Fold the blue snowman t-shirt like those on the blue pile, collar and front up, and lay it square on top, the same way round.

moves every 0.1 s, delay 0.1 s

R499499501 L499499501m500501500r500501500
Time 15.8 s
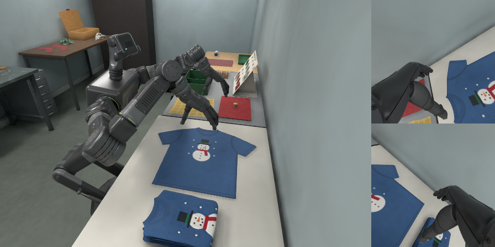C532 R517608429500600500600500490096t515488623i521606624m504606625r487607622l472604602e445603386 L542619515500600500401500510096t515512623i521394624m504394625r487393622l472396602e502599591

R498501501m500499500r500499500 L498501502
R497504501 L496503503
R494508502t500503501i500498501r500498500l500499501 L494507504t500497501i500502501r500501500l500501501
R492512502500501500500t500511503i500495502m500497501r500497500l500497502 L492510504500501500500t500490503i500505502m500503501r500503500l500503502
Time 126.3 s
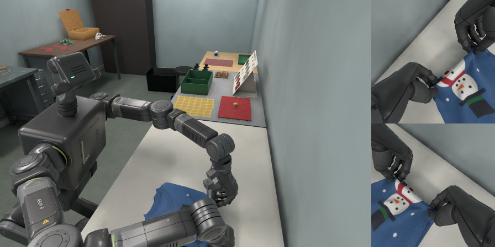C532 R525664351462588528592538507000t519544622i519559626m503555625r487551621l473553610e446611309 L533664386457590510417457536002t514460623i525444626m505442626r488449622l472448610e481612450

R501500500500499499500 L498500501500498500500
hold
hold
hold
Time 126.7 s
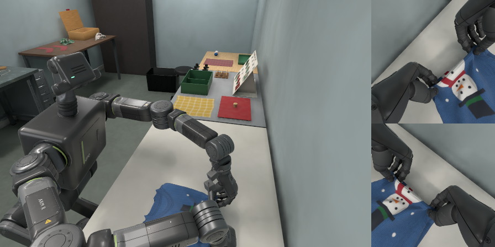C532 R525665351462588528592537509000t519544622i519559626m503555625r487551621l473553610e446611309 L532665386457590509417456534002t514460623i525444626m505442626r488449622l472448610e481612450

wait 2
R499498500500499499500t500523489i501481493m501493497r500501500l500501500 L499500501499501499500t504472486i495516493m500511495r500500499
R500498500t498511495i501489496m501497498r500504501l499504500 L499501501499501498500t503484494i495510496m499506497r500497500l500497500
R502499500499499498500t496492501i501501499m501506500r500508500l499510500 L501500501499500497500t501504500i496498499m499497499r500489500l499491500
R503499500499500497500t495492502i500500499m500503500r500507500l500507500 L502499501500500497500t501505501i498499500m500500499r500493500l500496499
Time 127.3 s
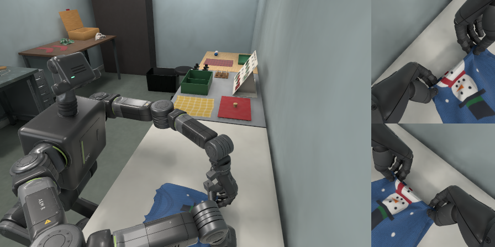C532 R526665350463589528593536510001t519542622i521559626m504557625r487555622l472557610e446611309 L533665385459591508416459535003t513460623i522442626m504441626r488446622l472444610e482612452

R503498500499500496500t495485502i500506500m500509501r500510500l499509500 L503499501499500496500t502511501i499493499m500494499r500491499l500493499
R503498500499500496500t497490502i500503501m500503501r500505500l500503500 L503498500499500496500t501507501i499496500m500498500r500497500l501495500
R503497501499500495500t499490500i500507500m500507500r500508500l500508500 L502497500499500495500t501512500i499492499m500493500r500493500l501491500
R502496501499500495500t500499500i500501500m500501500r500502500l501502500 L501496500499500495500t500503500i500498500m500498500r500497500l500495500
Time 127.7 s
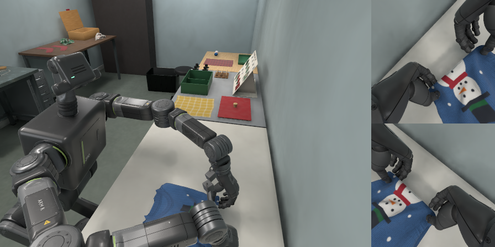C532 R528665350468591527595531509020t514529625i521564626m504564626r487564621l472565610e446611309 L535665385464593508414463535019t515470624i521437625m504437625r488438621l473436609e483611453

R502493500499500495500t501495500i500506500m500506500r500507500l501507500 L501493501498500495500t500506500i500494500m500493500r500492500l500491500
R502489500499500495500t501499500i500502500m500502500r500502500l500502500e496494498 L502490501498500495500t500501500i500497500m500497500r500496500l500495500
R501484501499500494500t500493500i500507500m500507500r500507500l500507500 L501484501498500494500t500507500i500492500m500492500r500492500l500491500
R500479501498500493500t500499500i500501500m500501500r500501500l500501500 L500479502499500493500t500502500i500498500m500498500r500498500l500498500
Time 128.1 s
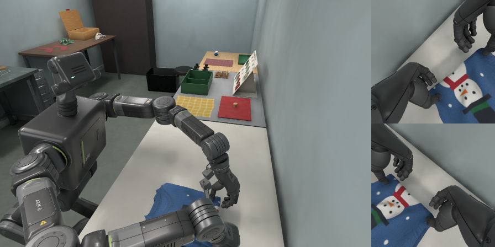C532 R529661349476594525597523509031t515524625i521570625m504570625r487570622l472572610e444609307 L536661385472596506411472536033t515477624i521429625m504429625r488429621l473426609e484609457

R497472500497501492500t500494500i500506500m500506500r500506500l500506500 L497472503499499492500t500506500i500494500m500494500r500494500l500494500
R493466500497501491500t500499500i500501500m500501500r500501500l500501500 L494466505498499491500t500502500i500498500m500498500r500498500l500498500
R486461500496502491500t500493500i500507500m500507500r500507500l500507500 L489462509498499490500t500508500i500493500m500493500r500492500l500493500
R480459500495504491500t500498500i500501500m500501500r500501500l500501499 L484460513498498490500t500502500i500498500m500498500r500498500l500498500
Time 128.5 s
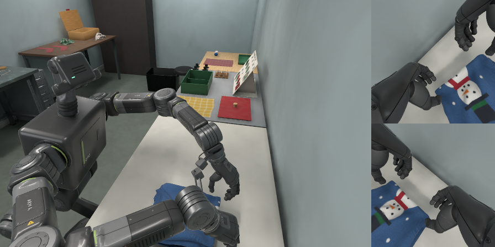C532 R526647349488597521599511506040t515520625i521574626m504575626r487575622l472577610e438605304 L534648387485599503408484535043t515482624i521424625m504424625r488423621l473421609e485601465

R473459500493505491500t500493500i500506500m500506500r500506500l500506499 L477459517498497490500t500507500i500493500m500493500r500493500l500494500
R468461498493506492500t500499500i500501500m500501500r500501500l500501500 L472461520498496491500t500502500i500498500m500498500r500498500l500498500
R463465498493507493500t500494500i500506500m500506500r500506500l501505500e470489489 L469465523498496491500t500507500i500493500m500493500r500493500l500493500
R460469497493508495500t500499500i500501500m500501500r500501500l500501500 L467469526499495493500t500502500i500499500m500499500r500499500l500498500
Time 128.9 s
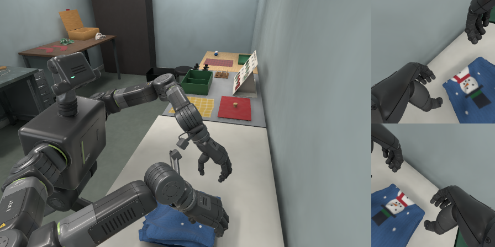C532 R514633347501599512600499496048t515515625i521579626m504579626r487579622l473581609e426601299 L524633395498600500405498530054t515487624i521419625m504419625r488418622l472415609e483590478

R460474497493508498500t500493500i500506500m500506500r500506500l501504500 L466474527499495496500t500507500i500494500m500494500r500494500l500494500
R461479496493508501500t500498500i500501500m500501500r500501500l500502500 L467479526500495499500t500502500i500498500m500498500r500498500l500499500
R464484496494508503500t500493500i500507500m500507500r500507500l500507500 L470484523500495501500t500507500i500493500m500493500r500493500l500495499
R468487497495507503500t501499500i500502500m500502500r500502500l500502500 L473488521501496501500t500502500i500498500m500498500r500498500l500499500
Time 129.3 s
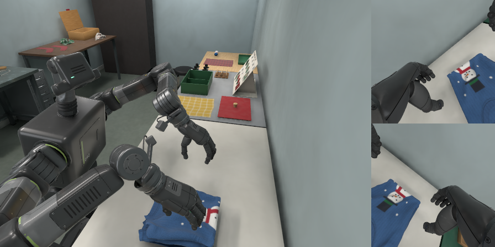C532 R500626345502600504599498486055t514511625i521582626m504582626r487583622l473585609e418599296 L512626403501600499403501524061t515491624i521415625m504415625r488414622l472413609e480583489

R476491498497506502500t501494500i500507500m500507500r500507500l500504500 L479492516501497501500t500507500i500493500m500493500r500494500l500494499
R482495498498504502500t500490500i500510500m500510500r500510500l500506498 L485496512t500510500i500490500m500490500r500490500l500492497
R490498499t500484500i500513500m500515500r500513500l500511496 L491498507500499500500t500514500i500489501m500487500r500488500l500489495
R496499500499500501500t500487500i500512500m500513500r500511500l500511495 L496499503500499500500r500490500l500493497
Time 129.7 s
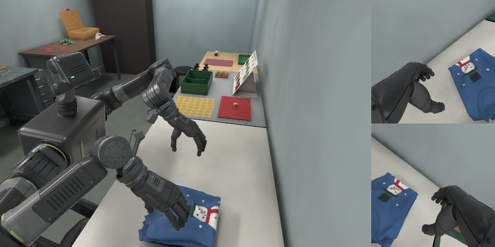C532 R493624344500600501598500480078t515500625i521594626m504594626r487594622l473593608e414599295 L506624408500600500402500521084t515503625i521403626m504404625r487404622l473405607e479581493

Rr500508500l500507497 Li500495500l499494497
Rl500502499
R499498502 Ll500498499
R499498502l500501500
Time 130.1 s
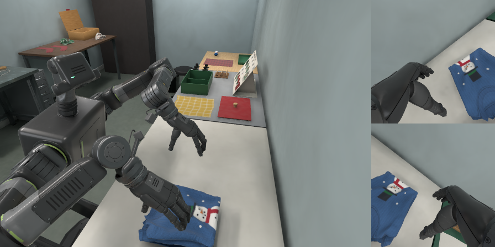C532 R493624344500600500598500480093t515493625i521601626m504601626r487602622l473599605e415599295 L506624408500600500402500521094t515508624i521398626m504399625r487398622l472401605e479581493

Rl500500501
R499498502l500501500
Rl500501500
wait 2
Lt505497501i500498499m500499500
Lt533477501i501486494m500491499r500497499l500499500
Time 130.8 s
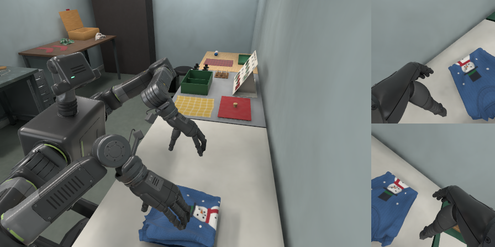C532 R493623344500600500598500480093t515493625i521601626m504601626r487602622l473599605e415598296 L506624408500600500402500521094t515508624i521398626m504399625r487398622l472400604e479581493

Lt556448488i503474487m500475496r499488497l497495497
Lt553423468i505467479m501460486r497469487l494490494
Lt517415453i504472478m501464483r496468484l491485488
Lt488436461m501478486r496473482l491486487
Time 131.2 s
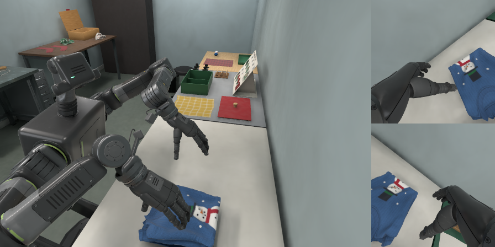C532 R493623344500600500598500480093t515493625i521601626m504601626r487602622l473599605e415598296 L506624408500600500402500521065t577447606i525369609m504367617r486377615l468392600e479581493

Li501493492m500487489r498489491l494490490
Lt490488492m500492493r499492492
Lt492495498i501499498l498495495
Rt505502501i500503499 Lm500498498l499497496
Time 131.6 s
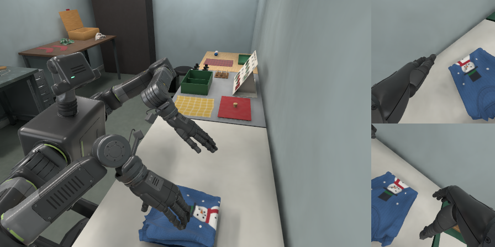C532 R493623344500600500598500480093t515493625i521601626m504601626r487602622l473599605e415598296 L506624408500600500402500521031t561399575i526357598m504347603r483357600l461381590e479581493

Rt533523500i501511496m500509499r500503499l499502499 Lt495498499i500499499l500499499
Rt556552487i503528485m500522497r499514496l497506496 Ll500498498
Rt552577467i504535477m500539487r498524491l493514491 Ll500498497
Rt517585453i504531476m501536483r496532484l490520484
